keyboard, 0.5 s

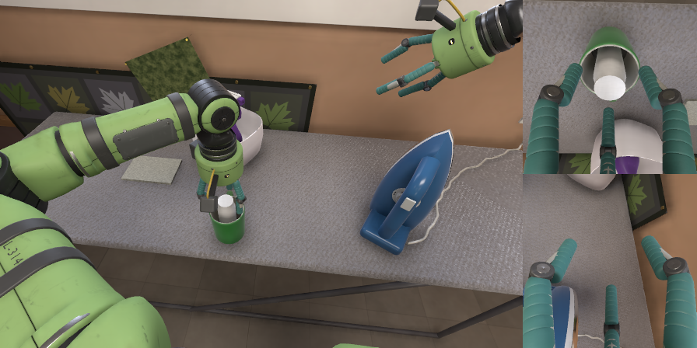R 256 236 475, -52 72 46, -18 -62 76, 75. L -69 441 335, 0 100 1, -92 0 -38, 66. Camera 573, 1 73 68, 100 -2 0

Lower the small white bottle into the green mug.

L> d3 r66 s32
